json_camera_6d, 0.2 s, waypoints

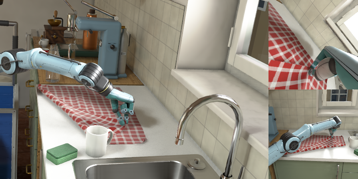R -42 134 1596, 12 96 24, 88 -22 43, 0, tips 17 46 148, 20 62 150, 8 53 75, -12 51 67, -26 50 61. Camera 711, 11 -93 -34
{"arm": {"position": [-0.042, 0.134, 1.596], "rotation": [-0.467, -0.155, 0.871, 0.876, -0.217, 0.431], "gripper": 0.000, "thumb": [0.017, 0.046, 0.148], "index": [0.020, 0.062, 0.150], "middle": [0.008, 0.053, 0.075], "ring": [-0.012, 0.051, 0.067], "little": [-0.026, 0.050, 0.061]}}

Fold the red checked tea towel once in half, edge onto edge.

{"arm": {"position": [-0.042, 0.134, 1.596], "rotation": [-0.467, -0.155, 0.871, 0.876, -0.217, 0.431], "gripper": 0.004, "thumb": [0.018, 0.036, 0.148], "index": [0.019, 0.075, 0.150], "middle": [0.008, 0.051, 0.084], "ring": [-0.012, 0.047, 0.074], "little": [-0.024, 0.046, 0.067]}}
